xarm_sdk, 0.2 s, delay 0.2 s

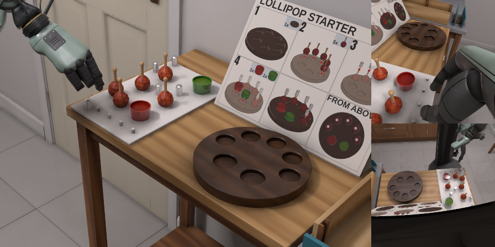R 406 -274 954, 39 -17 -91, -41 -91 0, 18, tips 19 30 149, 20 82 150, 8 53 89, -13 49 80. Camera -548 -942 1602, 76 34 -56, 42 -91 2
arm.set_servo_cartesian([406.3, -273.8, 953.9, -180.0, -25.0, -24.2])
arm.set_gripper_position(136)
arm.move_thumb(19.0, 29.9, 148.5)
arm.move_index(20.0, 82.4, 149.7)
arm.move_middle(8.5, 52.6, 89.3)
arm.move_ring(-13.5, 48.5, 79.9)

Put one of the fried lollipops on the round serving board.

arm.set_servo_cartesian([430.7, -284.3, 952.5, -180.0, -25.1, -20.1])
arm.set_gripper_position(142)
arm.move_thumb(19.1, 29.3, 148.6)
arm.move_index(19.5, 83.1, 149.8)
arm.move_middle(7.5, 52.5, 89.8)
arm.move_ring(-13.5, 48.5, 80.0)
